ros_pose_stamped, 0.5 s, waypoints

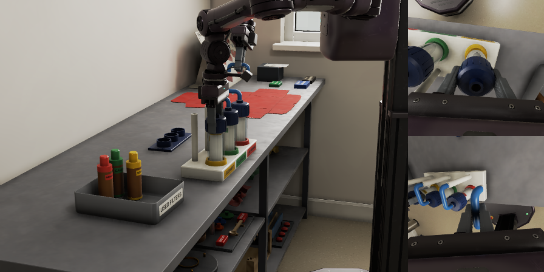R 381 -157 252, 12 39 -91, -27 -87 -41, 11. L 443 173 143, 0 0 -100, 25 97 0, 57. Base. Camera 375 1831 582, 6 -96 -27, -100 -6 -1
right_pose: {position: {x: 0.3810, y: -0.1569, z: 0.2518}, orientation: {x: -0.967, y: 0.149, z: -0.032, w: 0.207}}
right_gripper: {position: 0.0107}
left_pose: {position: {x: 0.4435, y: 0.1733, z: 0.1429}, orientation: {x: 0.126, y: 0.992, z: 0.001, w: 0.000}}
left_gripper: {position: 0.0566}
base: {forward: 0.0000, left: 0.0000, turn_left: 0.000}

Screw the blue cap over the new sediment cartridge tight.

right_pose: {position: {x: 0.3806, y: -0.1568, z: 0.2519}, orientation: {x: -0.967, y: 0.149, z: -0.032, w: 0.207}}
right_gripper: {position: 0.0000}
left_pose: {position: {x: 0.4433, y: 0.1726, z: 0.1433}, orientation: {x: 0.627, y: 0.779, z: 0.000, w: 0.000}}
left_gripper: {position: 0.0466}
base: {forward: 0.0000, left: -0.0001, turn_left: 0.000}
